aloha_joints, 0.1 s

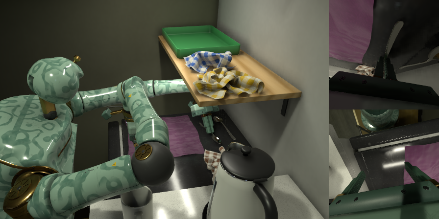R joints 132 19 -82 113 -103 117 -122, 406 -28 125, 0 0 -100, 0 100 0, 110. L joints 106 22 -75 37 140 -98 -38, 741 168 21, 9 -59 -80, 99 16 0, 6. Torso joints 146. Base. Camera 348 -768 679, 18 86 -48, 98 -21 -1
[1.851, 0.382, -1.306, 0.648, 2.452, -1.712, -0.656, 0.05, 2.305, 0.328, -1.432, 1.972, -1.793, 2.038, -2.132, 1.00, 0.146, 0.000, 0.000, 0.000]

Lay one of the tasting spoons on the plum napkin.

[1.871, 0.438, -1.301, 0.762, 2.458, -1.722, -0.584, 0.00, 2.306, 0.328, -1.432, 1.972, -1.793, 2.038, -2.132, 1.00, 0.146, 0.000, 0.000, 0.000]
